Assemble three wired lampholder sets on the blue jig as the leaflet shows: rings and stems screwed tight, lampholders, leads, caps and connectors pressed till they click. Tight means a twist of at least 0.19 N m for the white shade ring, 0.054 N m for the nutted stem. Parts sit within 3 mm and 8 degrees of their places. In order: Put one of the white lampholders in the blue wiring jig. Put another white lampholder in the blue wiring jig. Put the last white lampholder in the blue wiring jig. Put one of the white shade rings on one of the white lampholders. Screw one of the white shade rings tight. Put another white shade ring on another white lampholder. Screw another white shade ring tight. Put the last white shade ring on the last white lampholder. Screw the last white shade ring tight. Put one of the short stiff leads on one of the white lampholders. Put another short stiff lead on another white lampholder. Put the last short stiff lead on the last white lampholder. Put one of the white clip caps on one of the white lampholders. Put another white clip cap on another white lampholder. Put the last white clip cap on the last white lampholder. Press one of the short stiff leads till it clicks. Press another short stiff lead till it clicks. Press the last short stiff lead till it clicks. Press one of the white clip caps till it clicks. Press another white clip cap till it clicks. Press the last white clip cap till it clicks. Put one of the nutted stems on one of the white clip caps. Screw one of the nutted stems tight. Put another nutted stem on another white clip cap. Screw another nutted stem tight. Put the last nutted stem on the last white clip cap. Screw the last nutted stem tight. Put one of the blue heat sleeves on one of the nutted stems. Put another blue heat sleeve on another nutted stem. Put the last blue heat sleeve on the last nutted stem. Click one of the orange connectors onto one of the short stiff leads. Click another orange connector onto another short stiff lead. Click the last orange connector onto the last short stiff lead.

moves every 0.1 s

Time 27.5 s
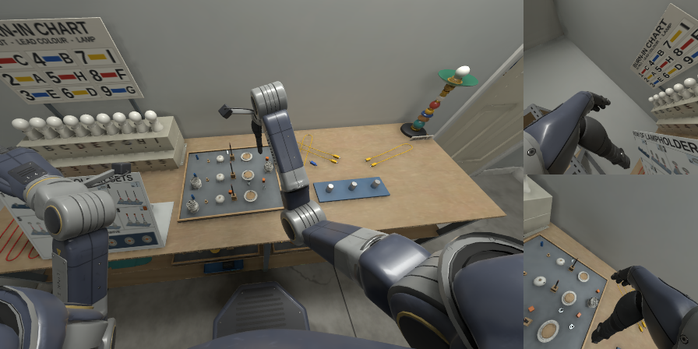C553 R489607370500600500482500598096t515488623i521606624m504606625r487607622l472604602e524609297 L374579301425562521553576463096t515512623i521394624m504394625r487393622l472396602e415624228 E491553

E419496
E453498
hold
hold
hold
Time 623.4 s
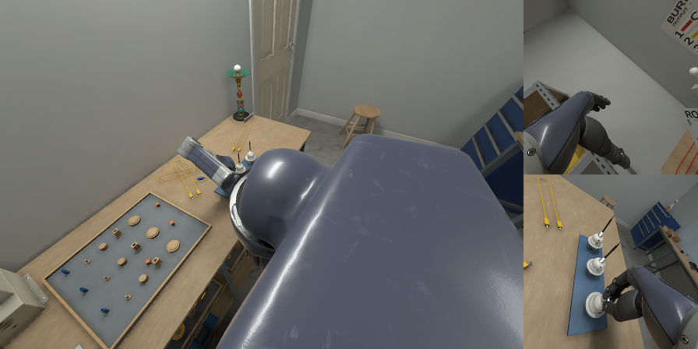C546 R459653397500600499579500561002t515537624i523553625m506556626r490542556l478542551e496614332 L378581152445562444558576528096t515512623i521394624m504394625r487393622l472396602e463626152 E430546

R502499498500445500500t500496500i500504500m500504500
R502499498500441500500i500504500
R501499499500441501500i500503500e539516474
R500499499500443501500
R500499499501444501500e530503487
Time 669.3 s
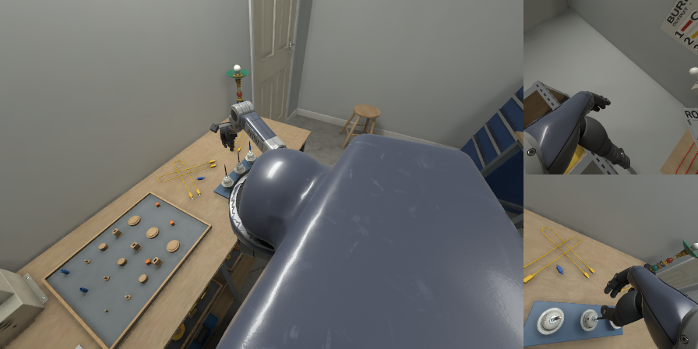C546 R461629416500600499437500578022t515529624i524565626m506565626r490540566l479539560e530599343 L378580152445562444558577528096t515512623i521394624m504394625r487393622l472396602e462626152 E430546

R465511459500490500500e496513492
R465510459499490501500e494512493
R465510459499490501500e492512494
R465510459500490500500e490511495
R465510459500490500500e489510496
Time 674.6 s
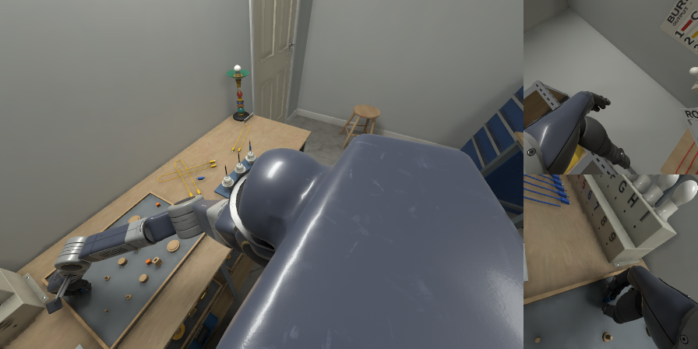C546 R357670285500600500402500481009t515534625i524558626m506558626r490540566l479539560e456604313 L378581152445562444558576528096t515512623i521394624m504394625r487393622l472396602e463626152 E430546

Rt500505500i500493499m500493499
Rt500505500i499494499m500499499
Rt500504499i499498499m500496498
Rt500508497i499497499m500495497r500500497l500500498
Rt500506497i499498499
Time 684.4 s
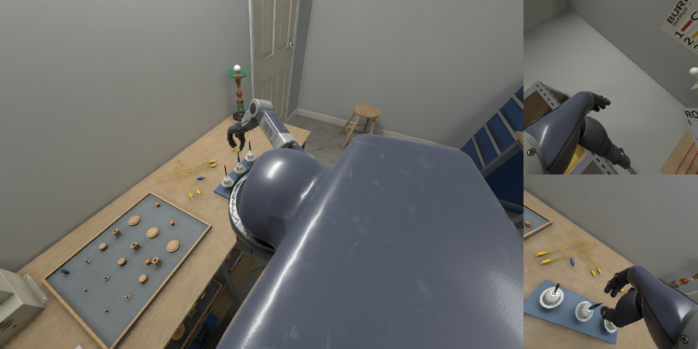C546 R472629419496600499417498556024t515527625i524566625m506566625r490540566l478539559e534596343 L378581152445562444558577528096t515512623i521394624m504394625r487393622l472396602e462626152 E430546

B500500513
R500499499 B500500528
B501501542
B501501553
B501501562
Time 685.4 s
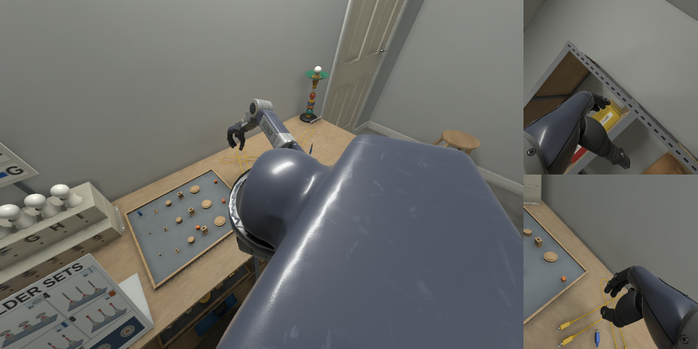C546 R472629419497600499417498556024t515527625i524566625m506566625r490540566l478539559e534595343 L378581152445562444558577528096t515512623i521394624m504394625r487393622l472396602e462626152 E430546

B501500553
B501500541
B500500527
B500500512
hold
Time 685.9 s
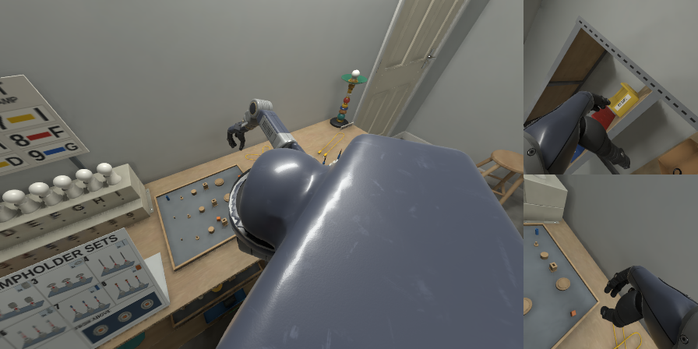C546 R472629420497600499417498556024t515527625i524566625m506566625r490540566l478540559e535595343 L378581152445562444558576528096t515512623i521394624m504394625r487393622l472396602e463626152 E430546

hold
hold
hold
hold
hold
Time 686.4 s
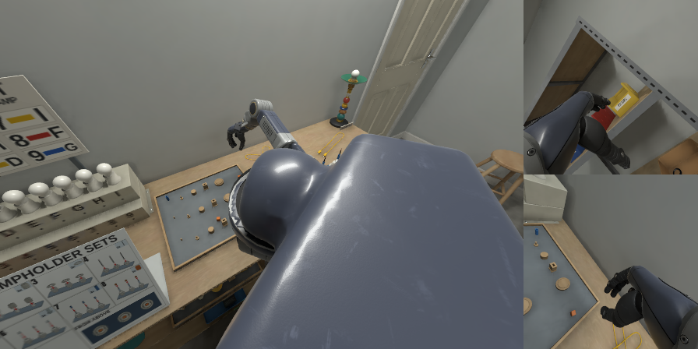C546 R472629420496600499417498556024t515527625i524566625m506566625r490540566l478539559e534596343 L378581152445562444558577528096t515512623i521394624m504394625r487393622l472396602e462626152 E430546

R488504492t500501500i499499500m500499500
R474510485
R462515479
R457517476500500499500
R455518474
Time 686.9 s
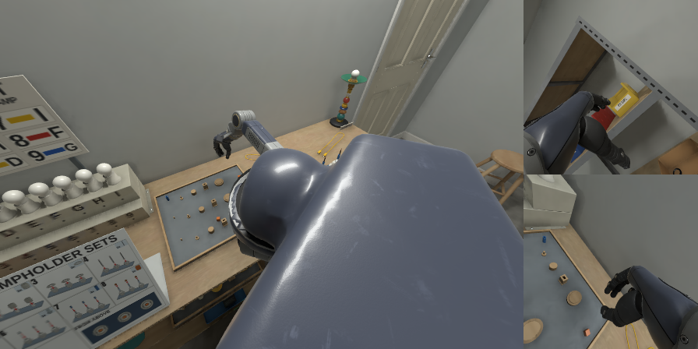C546 R455636410497600498417499556022t515528625i523565625m506566625r490540566l478540559e530601341 L378581152445562444558577528096t515512623i521394624m504394625r487393622l472396602e462626152 E430546

R455518474e484509499
R455518475501499500500
R455518475
R455519475500500499500
R455518475
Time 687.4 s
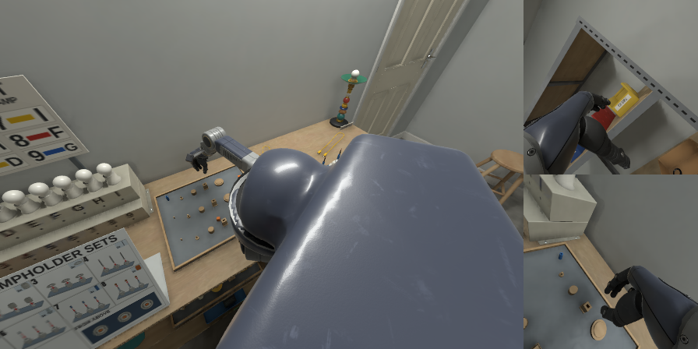C546 R430647397499600499417500556022t515528625i523565625m506566625r490540566l478540559e518605341 L378581152445562444558577528096t515512623i521394624m504394625r487393622l472396602e462626152 E430546

R455519475
R455518475501500500500e472501501
R455518475
R456518475501500500500
R457518476
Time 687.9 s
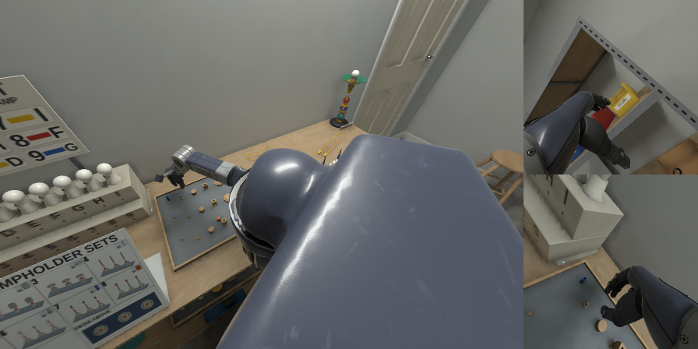C546 R405658383499600499417500556022t515528625i523565625m506566625r490540566l478540559e502606341 L378581152445562444558577528096t515512623i521394624m504394625r487393622l472396602e463626152 E430546

R459516478
R467512482501500500500
R477509486
R489504492
hold
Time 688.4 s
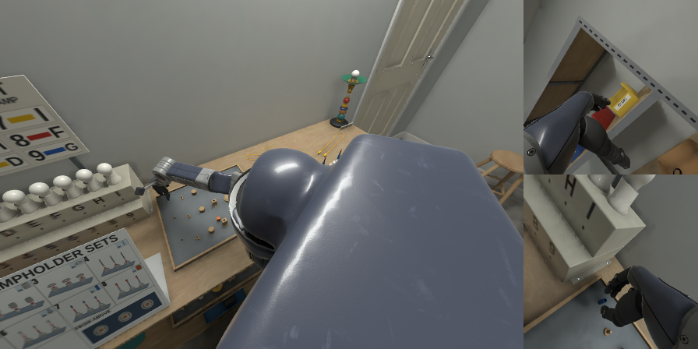C546 R392663376500600500417500556022t515528625i523565625m506566625r490540566l478540559e489606338 L378581152445562444558576528096t515512623i521394624m504394625r487393622l472396602e463626152 E430546

R501499500
hold
R500500500
R499507501
R499514503
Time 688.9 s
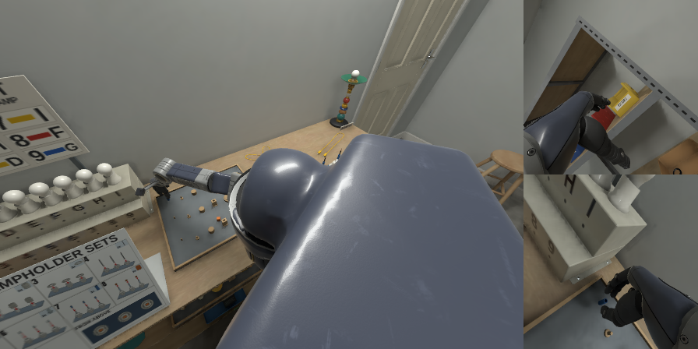C546 R391665376500600500417500556022t515528625i523565625m506566625r490540566l478540559e488606338 L378581152445562444558576528096t515512623i521394624m504394625r487393622l472396602e463626152 E430546

R500516502
R501514501500500500500
R501508499e496498501
Re499497503
R501499500500500500500
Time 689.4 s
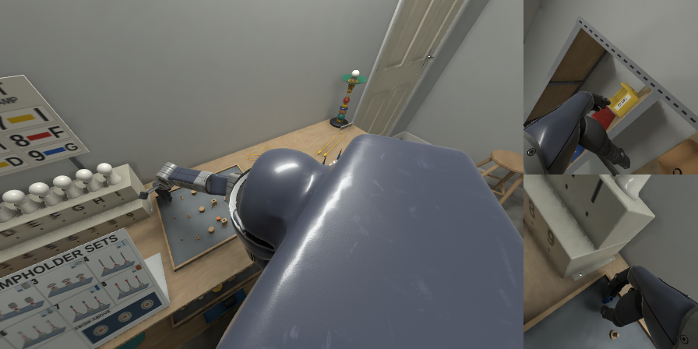C546 R391670377500600500417500556022t515528625i523565625m506566625r490540566l478540559e487606337 L378581152445562444558577528096t515512623i521394624m504394625r487393622l472396602e463626152 E430546

hold
hold
Rt500504500i500496500m500496500
Rt500505500i500495500m500495500
Rt500505500i500495500m500495500
Rt500505500i500494500m500495500
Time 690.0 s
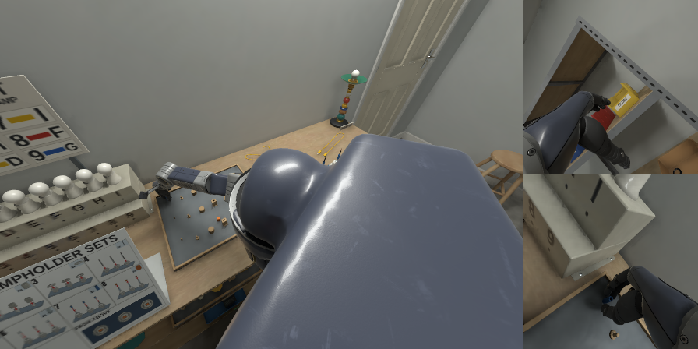C546 R391670377500600500417500556014t515532625i523561626m506561625r490540566l478540559e486606338 L378581152445562444558577528096t515512623i521394624m504394625r487393622l472396602e463626152 E430546

Rt500505500i500494500m500495500
Rt500505500i500494500m500495500
Rt500505500i500494500m500495500
Rt500501500m500499500
Rt500505498i500497498m500498498r500500499
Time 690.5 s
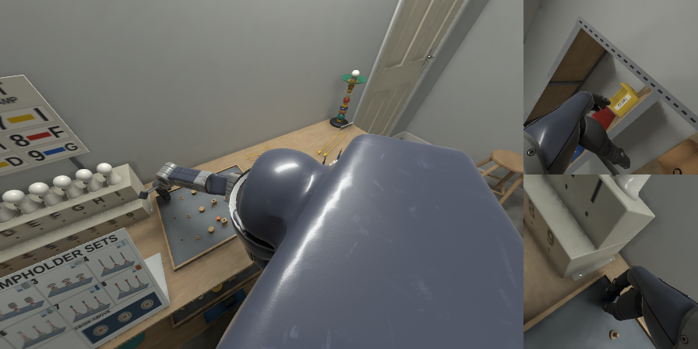C546 R391670377500600500417500556003t515536625i524554626m506556626r490540566l478540559e486606338 L378581152445562444558577528096t515512623i521394624m504394625r487393622l472396602e463626152 E430546

Rt501510496i499497497m500496497r500500497l501500498
R501497499i499498498
R501483499t501508498i499497499r500500497l501500497
R501469500i499496499r500500497
R501466500i499495499l500500498
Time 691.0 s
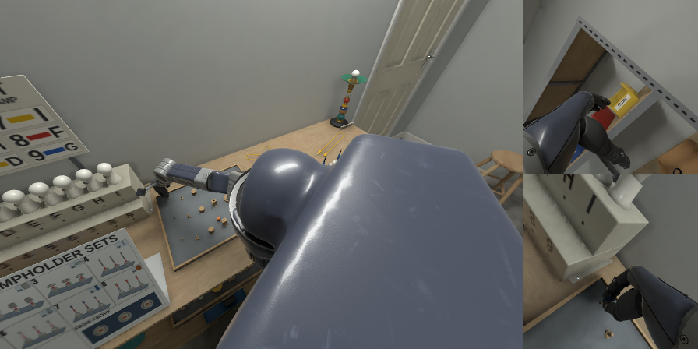C546 R391664377500600500417500556002t515538624i524554625m507556625r490540562l479540556e488605339 L378581152445562444558576528096t515512623i521394624m504394625r487393622l472396602e463626152 E430546

R501472499r500500497l500500498
R500484499
Rm499495498r500501497l501501498
Rt501508497l501501498
Rr500501498l500501498
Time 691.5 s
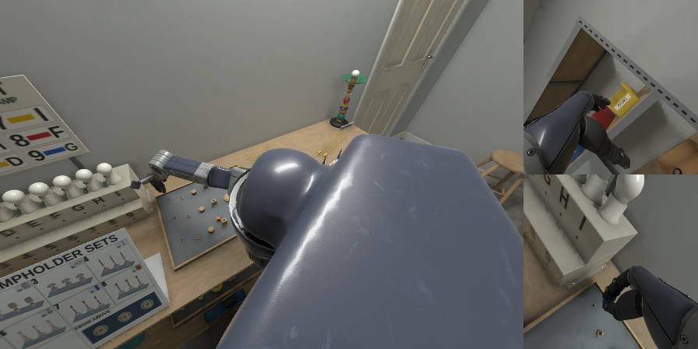C546 R391656377500600500417500556001t515538624i524553626m506556625r490541559l479541553e489603340 L378581152445562444558576528096t515512623i521394624m504394625r487393622l472396602e463626152 E430546

Rr500501498l500501498 B500500499
B499499492
B499497480
R502499500r499501499 B498494465
B496492452
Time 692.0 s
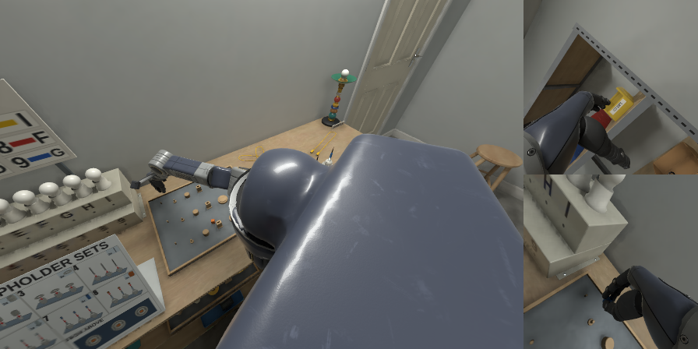C546 R391656377500600500417500556001t516538624i524553626m506556625r490542557l479541551e489603341 L379581152445562445558576528096t515512623i521394624m504394625r487393622l472396602e463626153 E430546

B495491442
B495490435
B495489429
B494489428
B494490430
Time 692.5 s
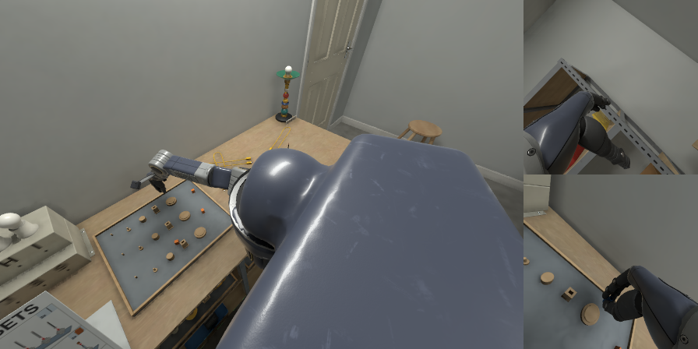C546 R391656377500600500417500556001t516538624i524553626m506556625r490542556l479542551e489603340 L378581152445562444558576528096t515512623i521394624m504394625r487393622l472396602e463626152 E430546

B495490435
B496491442
B497493453
B497495466
B498497480
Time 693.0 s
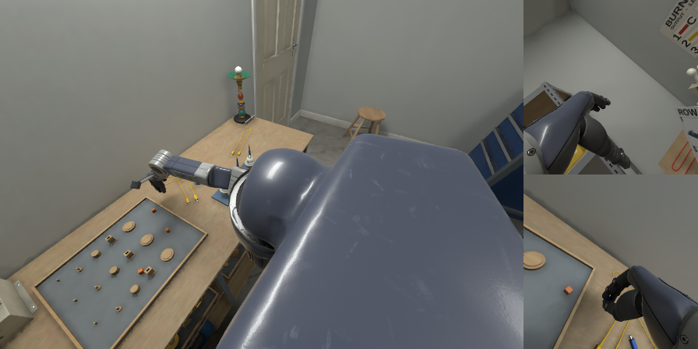C546 R391657377500600499417500556001t516538624i524553626m506556625r490542556l479542551e489603340 L378580151445562444558577528096t515512623i521394624m504394625r487393622l472396602e463626151 E430546

hold
hold
hold
hold
hold
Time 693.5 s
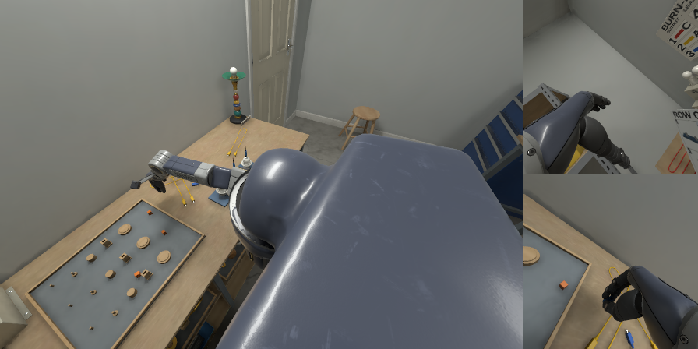C546 R391656377500600500417500556001t516538624i524553626m506556625r490542556l479542551e489603341 L378581152445562444558576528096t515512623i521394624m504394625r487393622l472396602e463626152 E430546

hold
E514502
E541505
E571508
E590510
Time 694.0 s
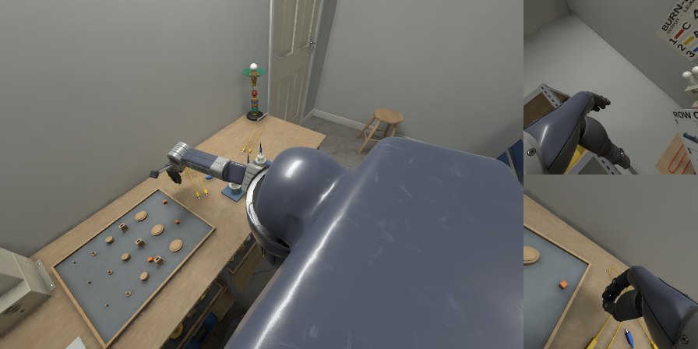C547 R413656391500600500426500567001t516538624i524553626m506556625r490542556l479542551e504603342 L369580170438562453561577520096t515512623i521394624m504394625r487393622l472396602e452626158 E438547

E589510
E566507
Rt500508498i499495498r500501499l500500499
hold
hold
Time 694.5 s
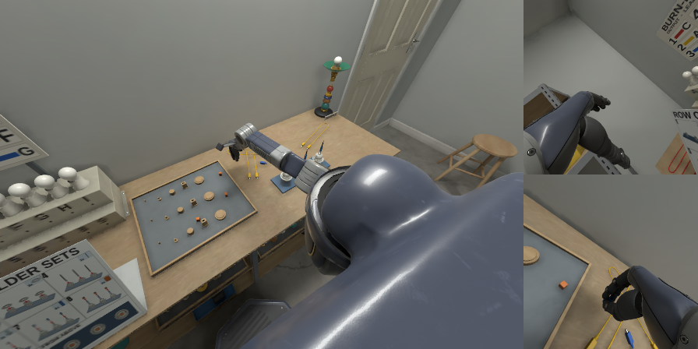C549 R470655412500600500451500587000t515538624i524552625m506556625r490543556l478542551e540602335 L356580217426562475564577499096t515512623i521394624m504394625r487393622l472396602e432625179 E457549

hold
hold
hold
R502498498
R513493495
R527487491
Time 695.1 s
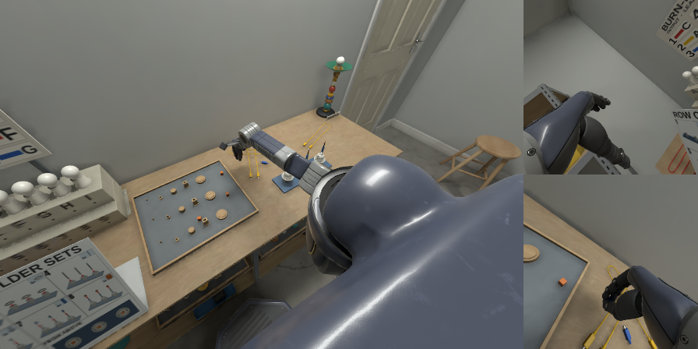C549 R475653411500600500452500587000t515539624i524552625m506556625r490543555l478542550e543603334 L356580217426562476564576498096t515512623i521394624m504394625r487393622l472396602e432625179 E457549

R538482487501500501500
R544479484
R546478484e535505480
R546479484500500500500e533503480
R547479484e530503478
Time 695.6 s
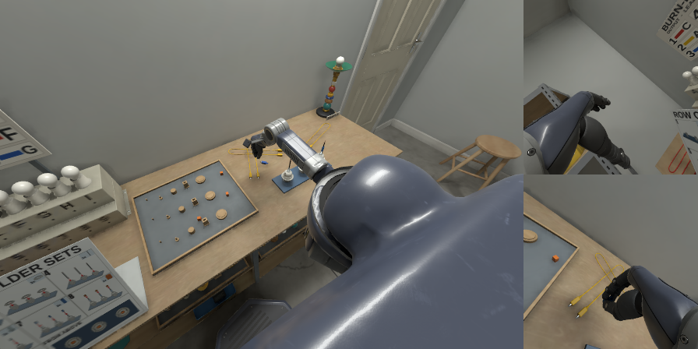C549 R498642403499600502452498588000t515539624i524552625m506556625r490543555l478542550e561607324 L356579217426562476564577498096t515512623i521394624m504394625r487393622l472396602e431625179 E457549

R547478484500500500500e528502477
R547477484e526501477
R546478483500500500500e523500477
R545479484e521498478
R542480486501500500500e519497480
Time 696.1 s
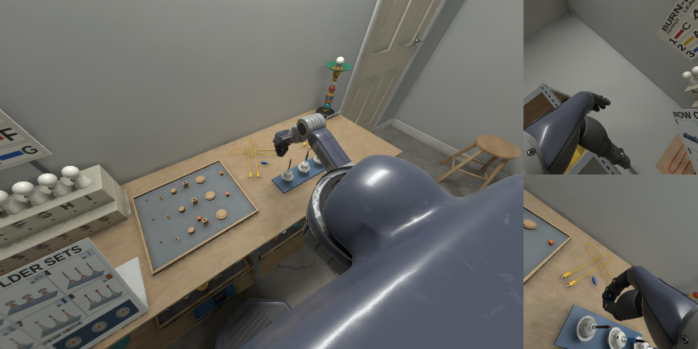C549 R523631396498600503452496588000t515539624i524552625m506556625r490543555l478542550e575608311 L356580217426562476564577498096t515512623i521394624m504394625r487393622l472396602e432625179 E457549

R534483489
R524488491
R513493495
hold
hold
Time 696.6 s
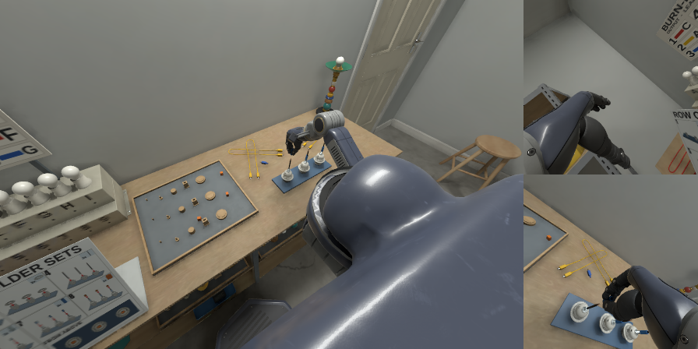C549 R532627393498600504452496588000t515539624i524552625m506556625r490543555l478542550e579607306 L356580218426562476564576498096t515512623i521394624m504394625r487393622l472396602e431625179 E457549

hold
R499506496498500500500
R499512494497500500500
R499514495
R500513498499500500500
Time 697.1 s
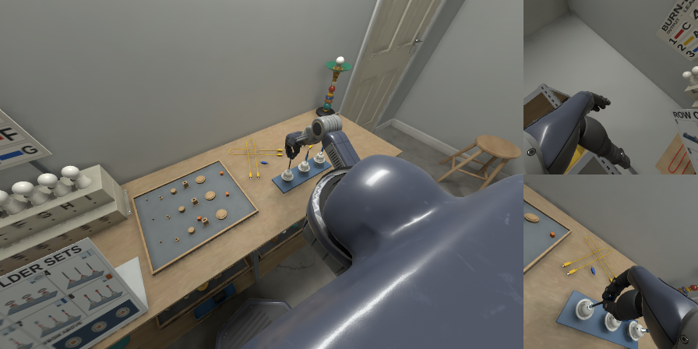C549 R531632391498600501452499588000t515539624i524552625m506556625r490543555l478542550e578609305 L356580217426562476564577498096t515512623i521394624m504394625r487393622l472396602e432625179 E457549

R500514499
R499515499
R499518499
R498521498e496507493
R499522498
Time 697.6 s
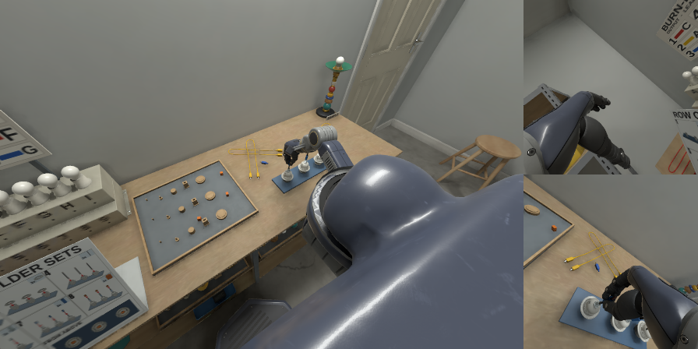C549 R531642391499600500452499588000t515539624i524552625m506556625r490543555l478542550e576612302 L356580217426562476564577498096t515512623i521394624m504394625r487393622l472396602e431625179 E457549

R500519499
R500511499
hold
hold
hold
Rt501504498i499499499m500497499
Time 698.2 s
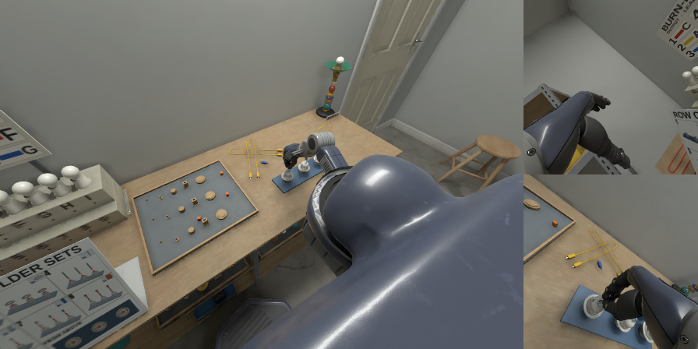C549 R531646391499600500452499588000t515539624i524552625m506556625r490543555l478542550e575614300 L356580217426562476564577498096t515512623i521394624m504394625r487393622l472396602e431625179 E457549

Rt500499500i500499500m500499500
Rt500498500i500502500m500502500
Rt500498500i500503500m500503500
Rt500497500i500504500m500504500
Rt500493500i500511500m500508500r500499502l500499501
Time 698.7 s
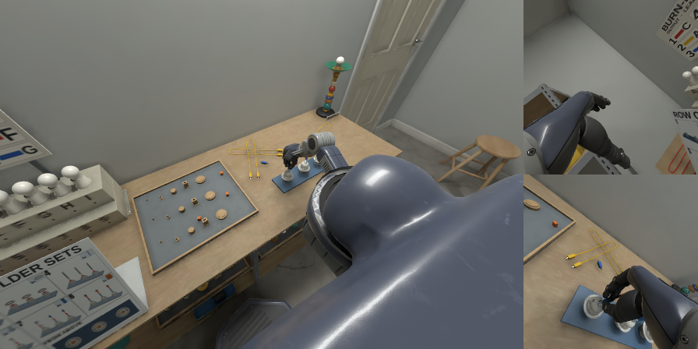C549 R531646391499600500452499588008t515535624i524556625m506560625r490543555l478542550e575614300 L356580217426562476564577498096t515512623i521394624m504394625r487393622l472396602e431625179 E457549

Rt500492500i500511500m500509500r500498506l500499503
Rm500505500r500499505l501498506
Rr500498504l501499504
Rr500499505
Rt500499500r500499505l500500502
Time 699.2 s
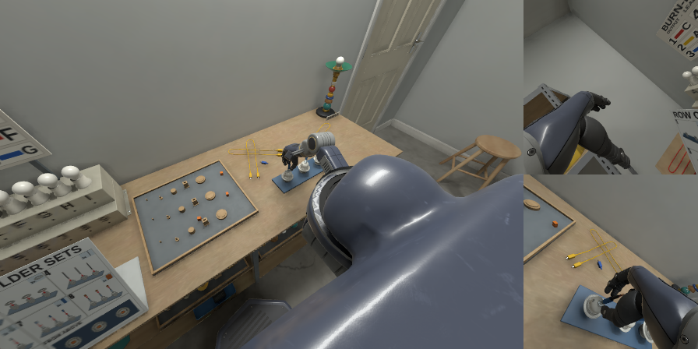C549 R531646391499600500452499588023t515528624i524566625m506566625r490540563l478540556e575614300 L356580217426562476564577498096t515512623i521394624m504394625r487393622l472396602e431625179 E457549

Rr500501503
Rr500500502
Rr500500501l500500502
R500492499
R500481499
R500472499l501500501
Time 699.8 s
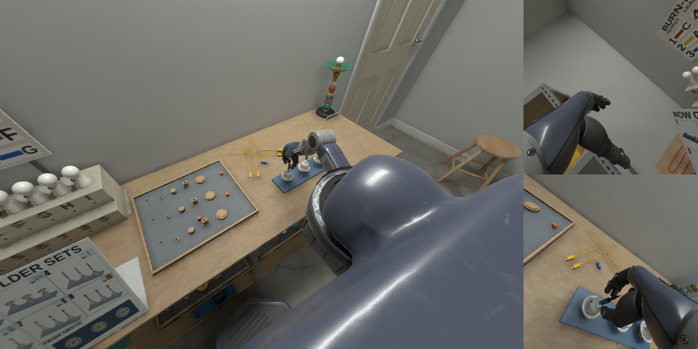C549 R531643391499600500452499588023t515527624i524566625m506566625r490540566l478539559e575613301 L356580217426562476564577498096t515512623i521394624m504394625r487393622l472396602e431625179 E457549

R500467499
R500468499e510486511
R500474499
R500483499
R500492499
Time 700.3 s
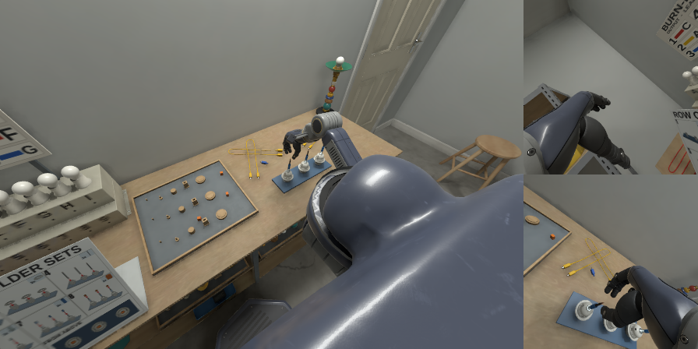C549 R531628391499600501452499588023t515527624i524566625m506566625r490540566l479539559e579607306 L356579217426562476564577498096t515512623i521394624m504394625r487393622l472396602e431625179 E457549

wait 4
R501500499
hold
hold
hold
Rt500499500i500503501
Rt500491502i499512503m500492494
Rt500477502i497526502m499479476
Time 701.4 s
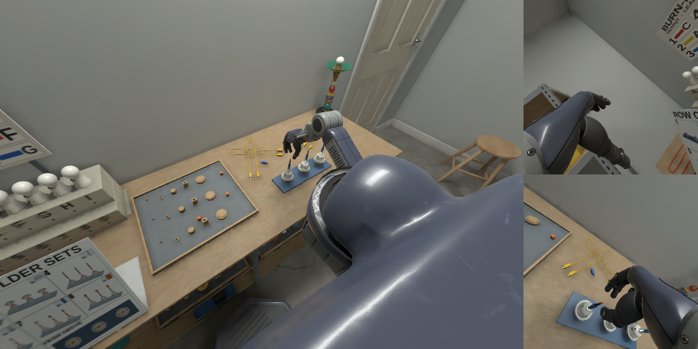C549 R531628391499600500452499588030t515523625i524574627m506561622r490540566l479539559e579607306 L356579217426562476564577498096t515512623i521394624m504394625r487393622l472396602e431625179 E457549

Rt500468500i494531499m500478460
Rt500470497i495527496m500487460
Ri494515496m501498477
Rm501499491
Rt500497499m500500495
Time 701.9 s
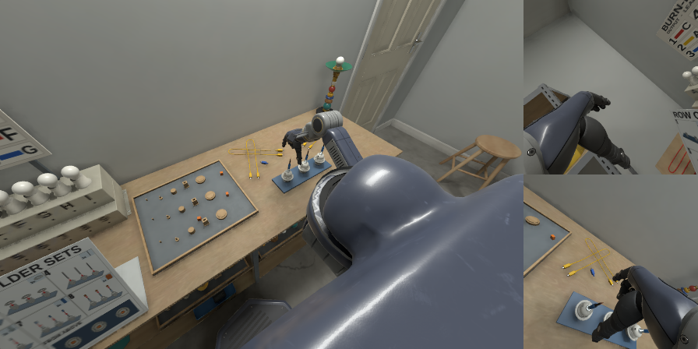C549 R531628391499600500452499588070t515489623i515605624m506543578r490540566l479539559e579607306 L356579217426562476564577498096t515512623i521394624m504394625r487393622l472396602e431625179 E457549

hold
hold
hold
hold
R487506498t500508502i500492502
R473513496500501500500t500516502i500482502
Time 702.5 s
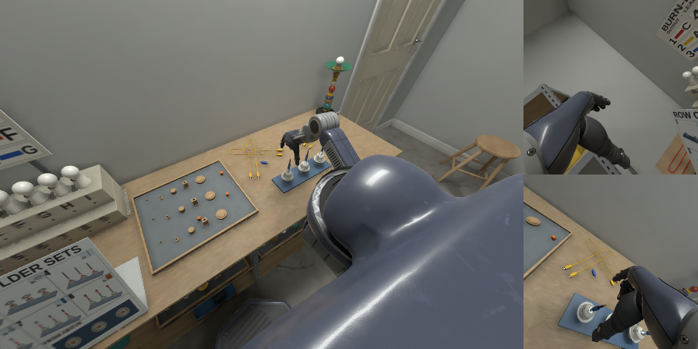C549 R527630391498600500452499588065t515492624i515601625m506543574r490540566l479539559e578608307 L356579217426562476564577498096t515512623i521394624m504394625r487393622l472396602e431625179 E457549

R462519494500502500500t500515501
R456521492500503500500t500510500i500488500e483511505
R453522490500503500500t500508499i500490499
R454522489501503500500t500511500i500489500
R455522488501503500500t500511500i500488500
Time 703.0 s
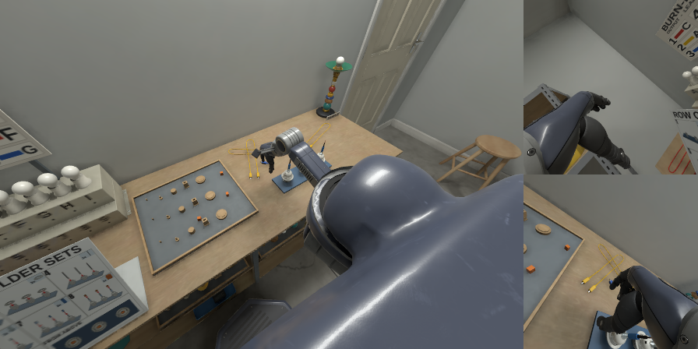C549 R503642386499600500457499590035t515511625i515579625m506543574r490540566l479539559e568614309 L356579217426562476564577498096t515512623i521394624m504394625r487393622l472396602e431625179 E457549

R455523486500503500500t500511500i500488500
R455523485500503500500t500509500i500490500e478508506
R455523484500503500500t500509500i500495500
R456522483500503500500t500501499i500496499
R457522482500502500500t502514497i502483496m500501498r500500498l500500499
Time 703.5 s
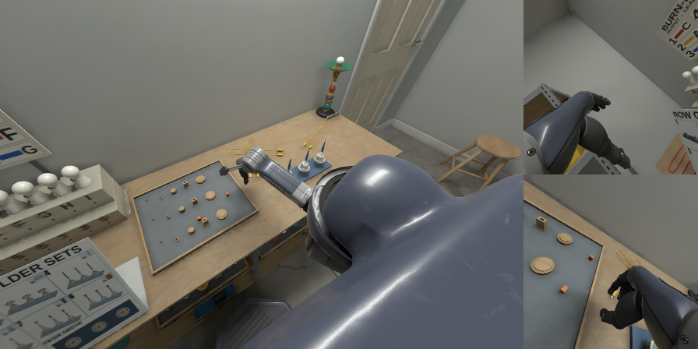C549 R479655378499600500462500593017t515523624i516567625m506543574r490540566l479539559e555619311 L356580217426562476564576498096t515512623i521394624m504394625r487393622l472396602e432625179 E457549

R459521481500502500500t501502500i500499500m500501500r500501500l500499500
R462520482500503500500t501513498i501491498m500500499r500500499l500500499e478503507
R470516484t499498501i498508502m500500501r500500501l500500501e482501507
R479511488501501500500i499505501
R489506493m500500501
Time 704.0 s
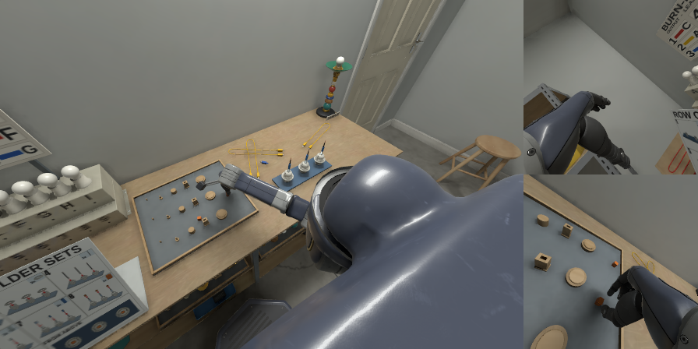C549 R462664370500600500465500594011t515528624i515565625m506544574r490540566l478539560e545621313 L356579217426562476564576498096t515512623i521394624m504394625r487393622l472396602e432625179 E457549

hold
hold
hold
hold
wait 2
R500506500500501500500
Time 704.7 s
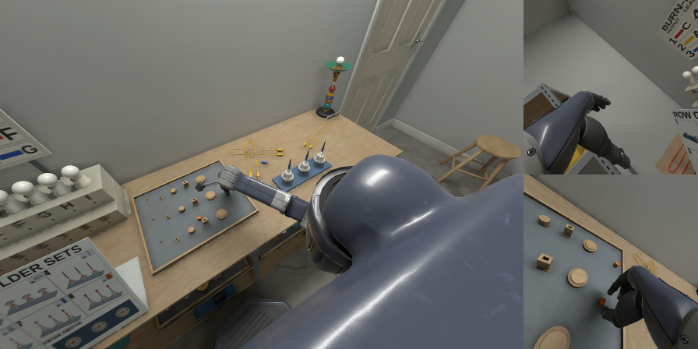C549 R462664370499600500465500594012t515527624i515566625m506543574r490540566l478539560e544621313 L356579217426562476564576498096t515512623i521394624m504394625r487393622l472396602e432625179 E457549

R500513500499502499500
R500514500499502499500
R501511500
R501507499
hold
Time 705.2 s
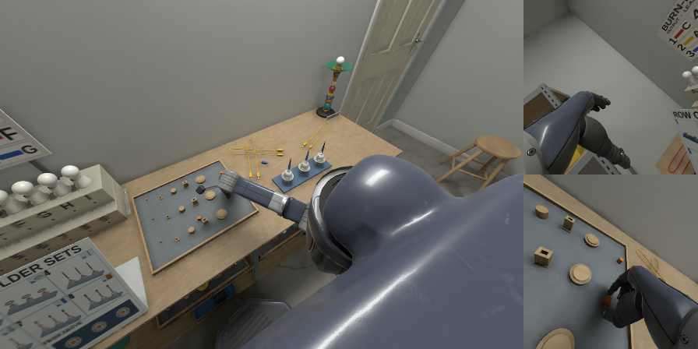C549 R462670370500600499467501595012t515527624i515566625m506543574r490540566l478539560e543622312 L356579217426562476564576498096t515512623i521394624m504394625r487393622l472396602e432625179 E457549

hold
hold
Rt500505500i500496500
hold
Ri500496500
Rt500504500i500495500
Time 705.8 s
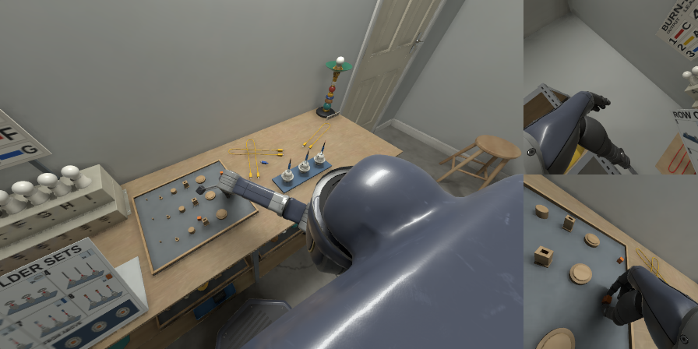C549 R462670370500600499467501595006t515532624i516563625m506543574r490540566l478539560e543622312 L356579217426562476564576498096t515512623i521394624m504394625r487393622l472396602e432625179 E457549

Rt500503500
Rt500503500i500495500
Rt501504499i501495499
Rt502515495i503484494m500500498r500500497l501500498
Rt503526489i505474488m500500497
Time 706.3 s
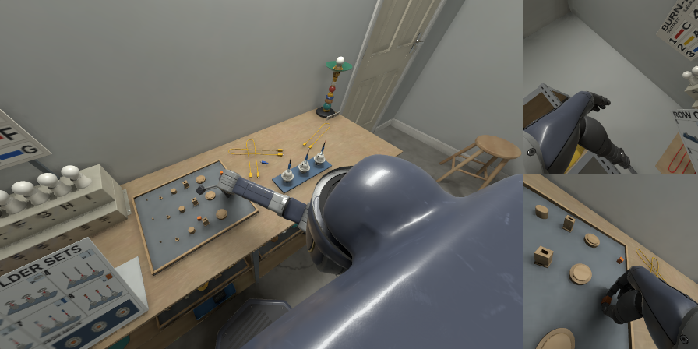C549 R462670370500600499467501595002t515534624i516559626m506543574r490540566l479539559e543622312 L356579217426562476564576498096t515512623i521394624m504394625r487393622l472396602e432625179 E457549

Rt503529487i505472486r500500497l501500497
R504493501501501500500t503530487i505472486m500500497r500500497l501500497
R511483504501503500500m500500497r500500497
R522476509500507500500m500500497r500500497l500500498e509497501
R534474514500511500500t505529487m500500497r500500497l500500498e513497499
